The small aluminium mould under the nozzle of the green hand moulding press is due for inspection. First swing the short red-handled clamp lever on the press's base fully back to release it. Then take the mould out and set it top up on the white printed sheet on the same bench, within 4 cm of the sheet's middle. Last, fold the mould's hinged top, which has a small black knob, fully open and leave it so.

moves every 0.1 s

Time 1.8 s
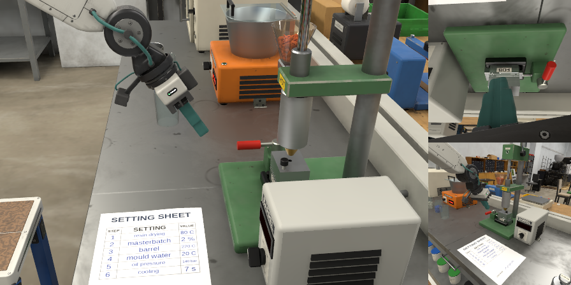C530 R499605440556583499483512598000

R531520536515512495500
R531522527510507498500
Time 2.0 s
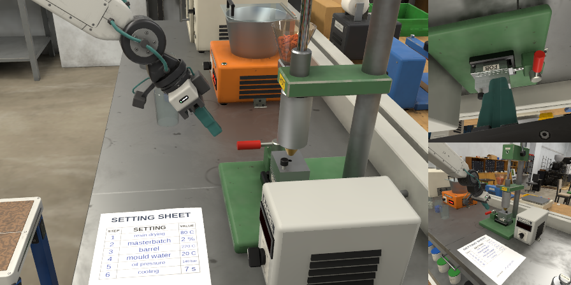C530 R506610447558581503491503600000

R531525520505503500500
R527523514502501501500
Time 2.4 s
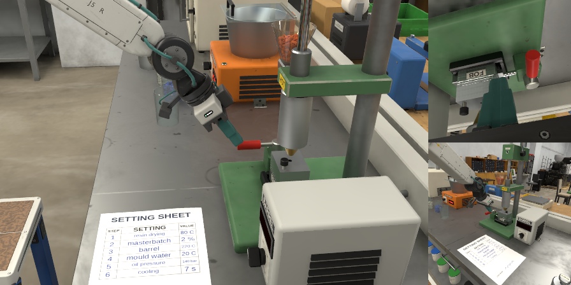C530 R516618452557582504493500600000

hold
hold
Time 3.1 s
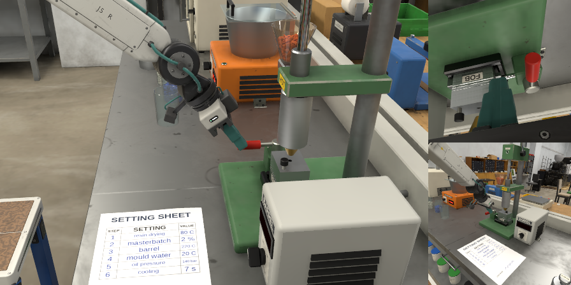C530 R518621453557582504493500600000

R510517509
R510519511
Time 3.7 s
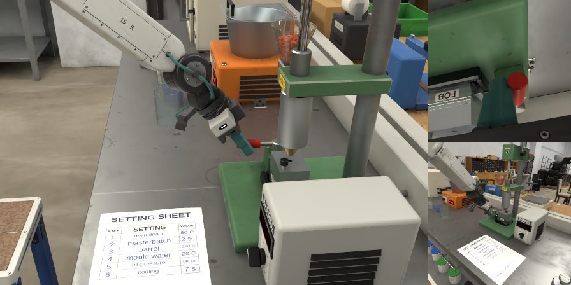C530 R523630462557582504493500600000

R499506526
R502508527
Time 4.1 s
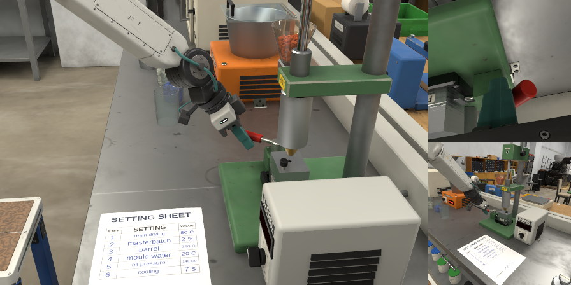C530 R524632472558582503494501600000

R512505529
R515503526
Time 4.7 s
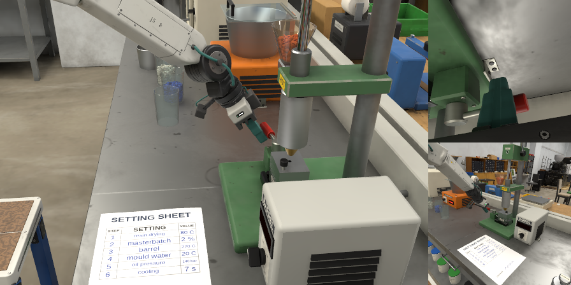C530 R534634482557582503494501600000

R515497509
R513497506
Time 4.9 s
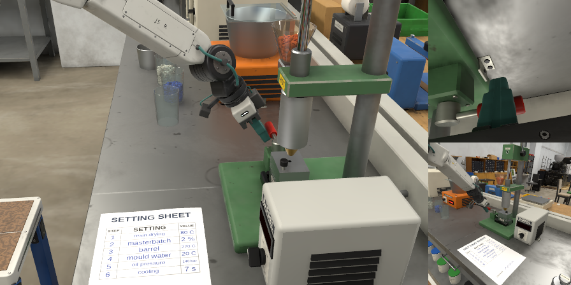C530 R536634483557582503493501600000

R512496505
hold
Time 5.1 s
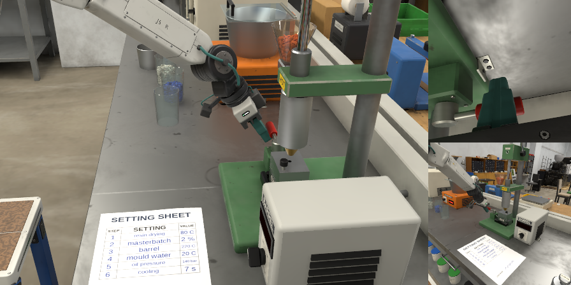C530 R536634483556583503493501600000

R511496503
hold
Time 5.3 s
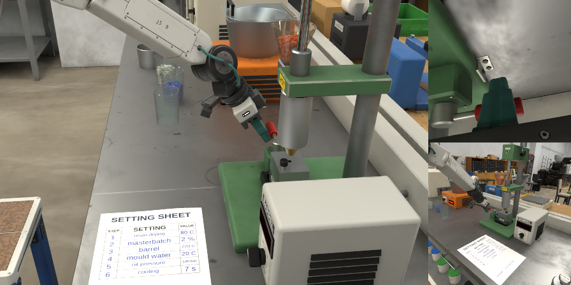C530 R536634484556583503493501600000

hold
R504494501501499499500
R495492500500499500540
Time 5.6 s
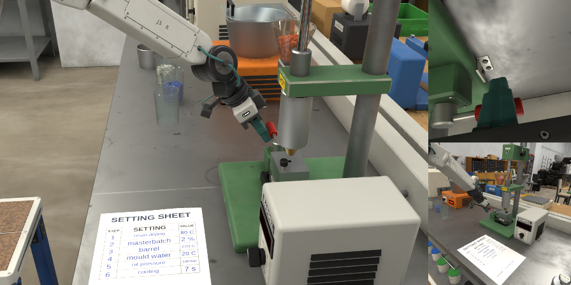C530 R536634484556583504493500600000

R480489496500498500540
R467490492501497500540
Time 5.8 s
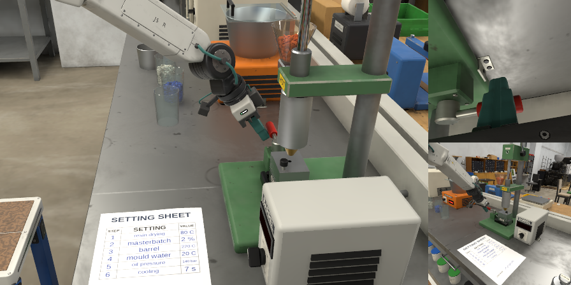C530 R534633483556583504492501600000

R467491482503497498540
R474494473504496495540
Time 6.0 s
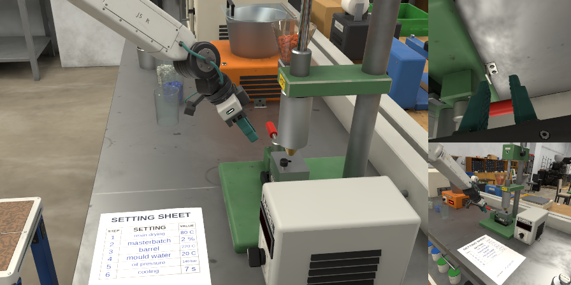C530 R525630480557582507489499599039

R485494461505497492540
R495495454505498489540
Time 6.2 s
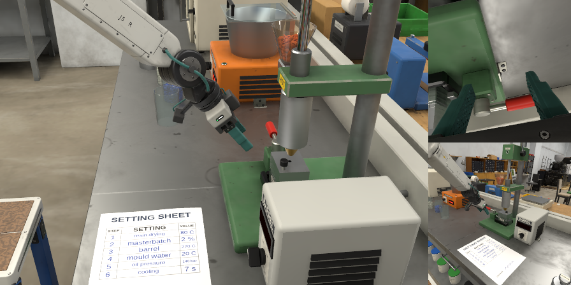C530 R521629472561578512486496599078

R504496448503501486532
R511497447501503484500
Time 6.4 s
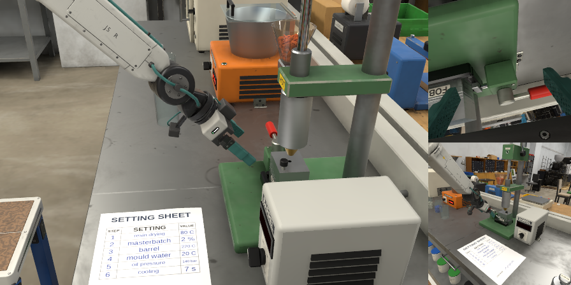C530 R521628461569571514486495599110

R516500449498504485500
R517501454497505488500
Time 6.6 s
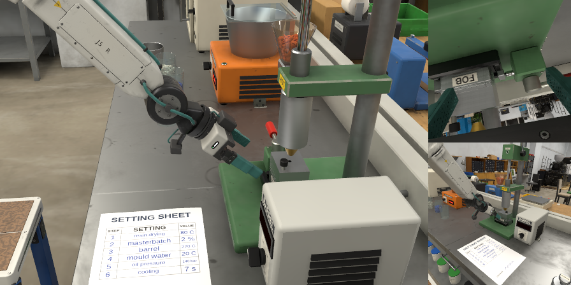C530 R524628450577562511488498599110

R513501467498504493500
R508501480499503497500
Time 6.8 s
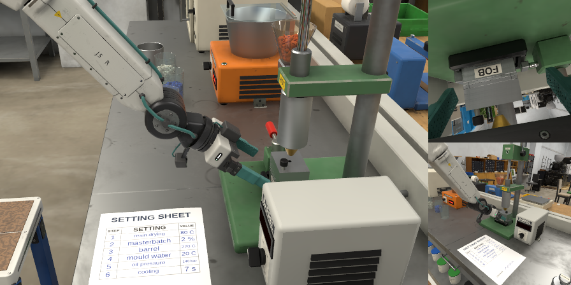C530 R527628443581558508491500600110

R504500491
hold
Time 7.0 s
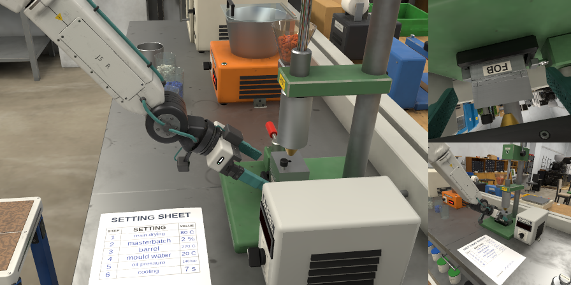C530 R528628440582557506492500600110

R500500500
hold
R501500500
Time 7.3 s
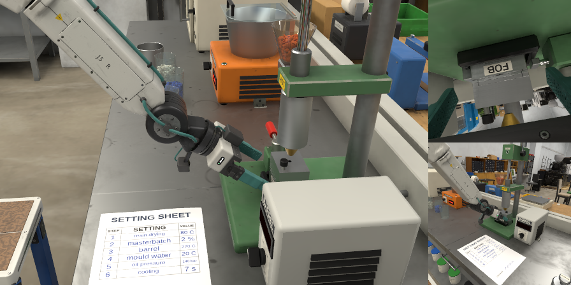C530 R528628439582557506493500600110

R504501500
R509502501
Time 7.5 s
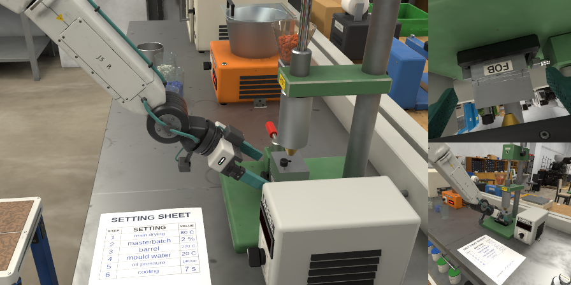C530 R529629439582557506493500600110

R518503502
R524504502
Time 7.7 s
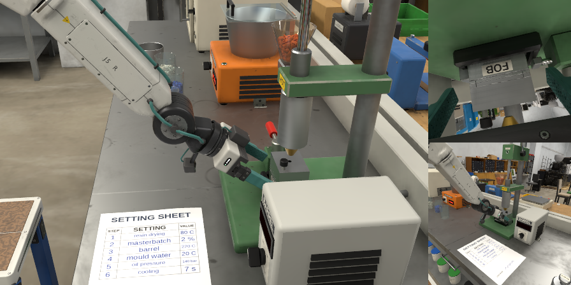C530 R533629440582557506493500600110

R523504502
R520503502
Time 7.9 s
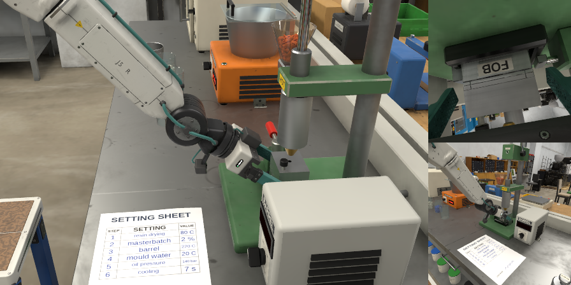C530 R538630440582558506493500600110

R515502502
R510501501
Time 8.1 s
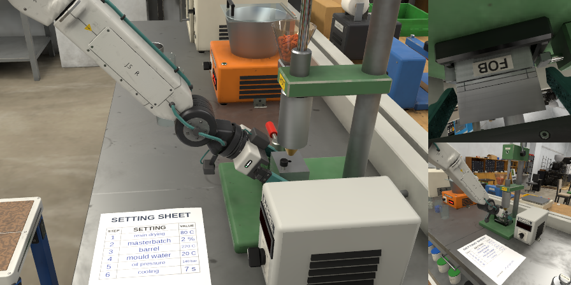C530 R542631440582557506493500600110

hold
hold
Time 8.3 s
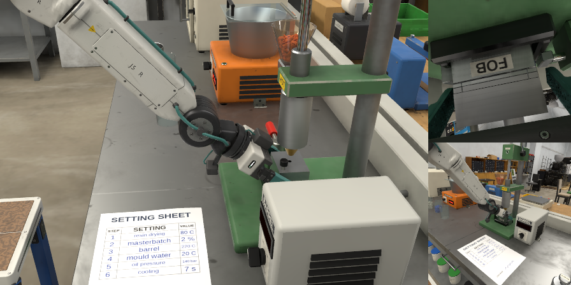C530 R543631441582558506493500600110

R500499500500501500460
R501500500500501500460
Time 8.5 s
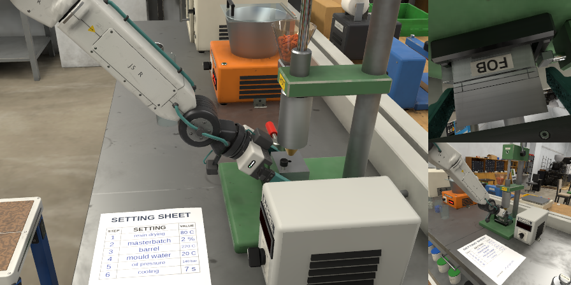C530 R543631440582557506493500600110

R500500500500500500460
hold
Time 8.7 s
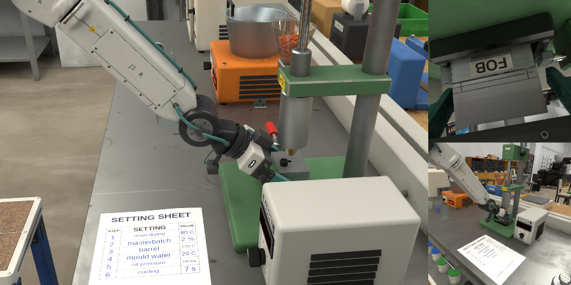C530 R543631441582558505493500600109

R500499500500500500460
R500500500500500500460
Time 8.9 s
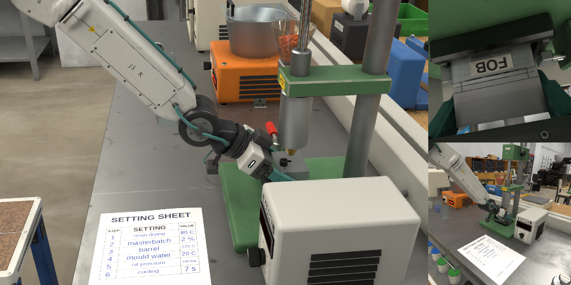C530 R543631441582558506493500600080

R500500499500500500490
R500500499500500500490
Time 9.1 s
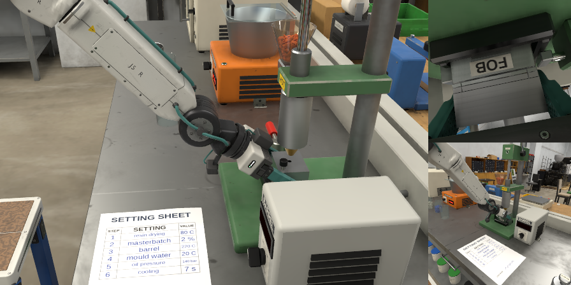C530 R543631441582557506493500600080

R500500499500500500490
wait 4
R500496499
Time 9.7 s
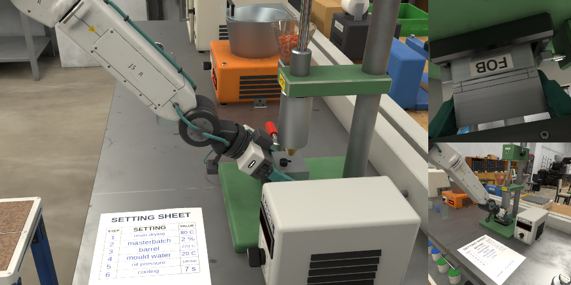C530 R543631441582557506493500600080

R500492499
R500489499
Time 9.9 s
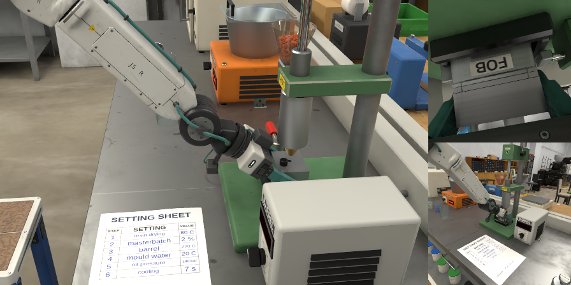C530 R543630441581558506493500600080

R500488499
hold
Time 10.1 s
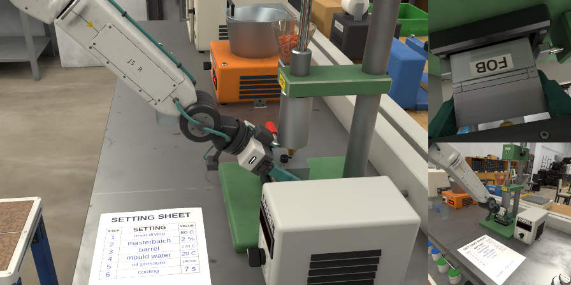C530 R543628441581558506493500600080

hold
R500497499
hold
R499497499
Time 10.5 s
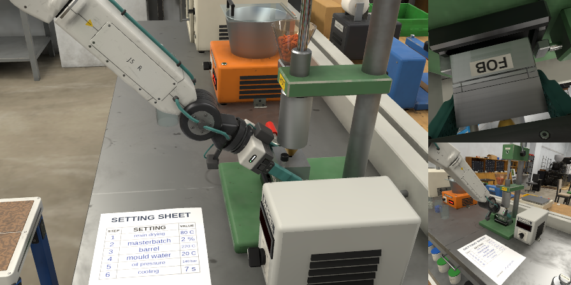C530 R543628441581558506493500600080

R494497499
R487498498
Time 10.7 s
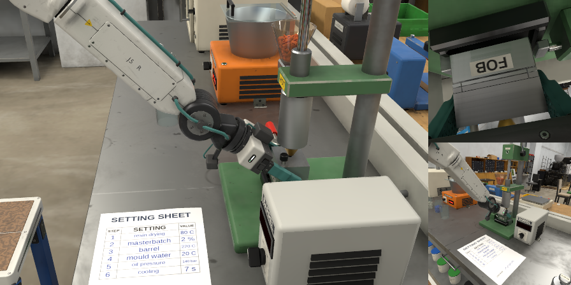C530 R542628441581558506493500600080

R480498497
R474495497
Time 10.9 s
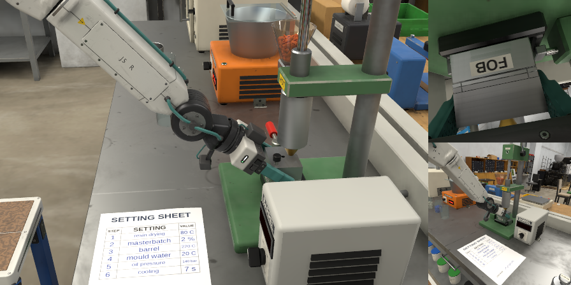C530 R538628440581558506493500600080

R468494496
R462494496
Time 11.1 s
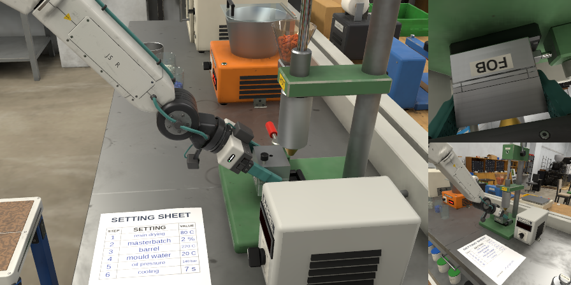C530 R531627440581558506493500600080

R457494493500501499500
R453493488500503499500
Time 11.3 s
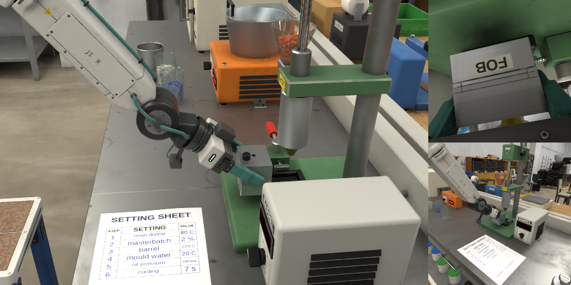C530 R522626439582557505494500600080

R453495479500505500500
R455497471500507500500
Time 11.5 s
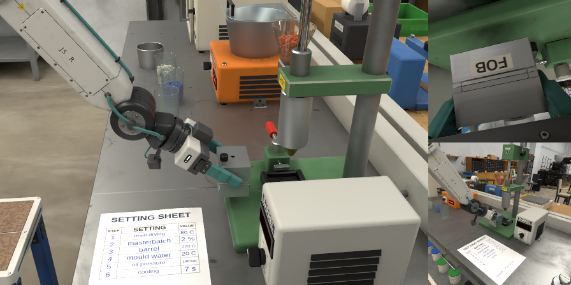C530 R514625436582557504496500600080

R458500464500508500500
R462501460500509500500
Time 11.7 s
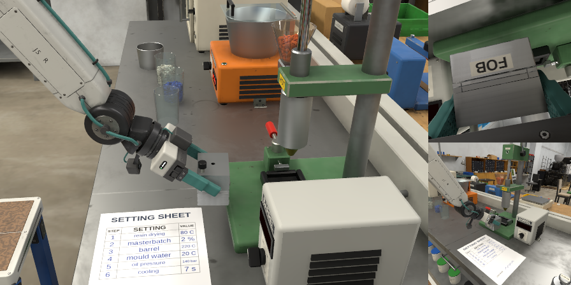C530 R504625429582557499501500600080

R464501458500509500500
R464501458500508500500
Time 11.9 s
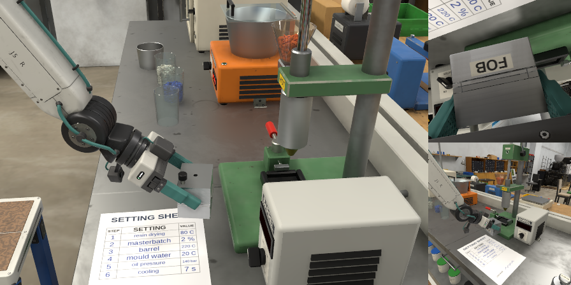C530 R496626421582558493508500600080

R465503460500507500500
R468506463500507500500
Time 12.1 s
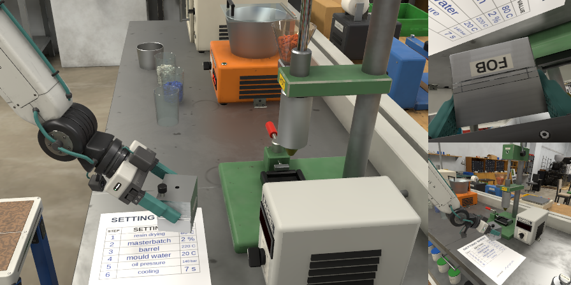C530 R486627410581558488515500599080

R476515472499506499500
R484523480
